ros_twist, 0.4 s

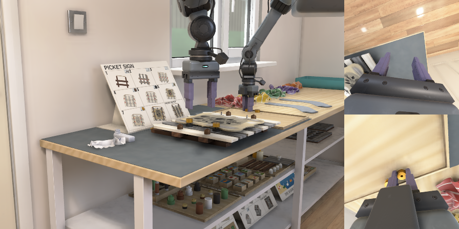R 245 -666 19, 0 0 -100, 77 -64 0, 24. L 341 235 182, 0 0 -100, 79 61 0, 60. Base. Camera 165 1299 354, 23 -95 -19, -97 -24 0

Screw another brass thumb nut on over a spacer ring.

right_twist: {linear: {x: -0.001, y: 0.055, z: 0.134}, angular: {x: 0.00, y: 0.00, z: 0.13}}
right_gripper: {position: 0.012}
left_twist: {linear: {x: 0.000, y: 0.000, z: 0.000}, angular: {x: 0.00, y: 0.00, z: 0.00}}
left_gripper: {position: 0.060}
cmd_vel: {linear: {x: 0.000, y: 0.000}, angular: {z: 0.000}}
